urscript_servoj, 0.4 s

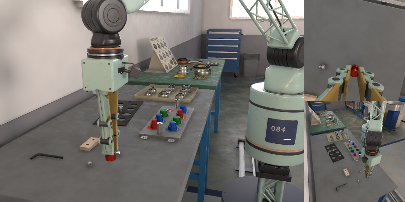R joints 34 49 77 0 54 51, 804 -518 886, 1 -1 -100, 100 9 1, 18. Torso joints 37. Base. Camera 1432 -188 1218, -91 -30 -29, -31 95 -1
servoj([0.5897, 0.8502, 1.3382, -0.0009, 0.9407, 0.8911])
rq_move(229)
set_torso([0.037])
set_base([0.000, 0.000, 0.0000])

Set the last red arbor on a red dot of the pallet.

servoj([0.6545, 0.7189, 1.5608, 0.0002, 0.8632, 0.8269])
rq_move(255)
